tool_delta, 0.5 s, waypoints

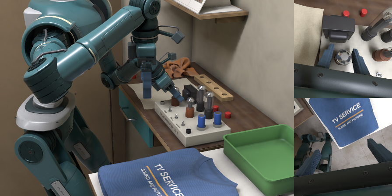R -6 448 1086, 0 100 1, 5 1 -100, 110. L 114 686 1550, 63 77 13, 19 1 -98, 42. Base. Camera 1567, 0 41 91, 100 1 0

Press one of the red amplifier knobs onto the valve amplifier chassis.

R500500500 L510501447499500501500 B500500500
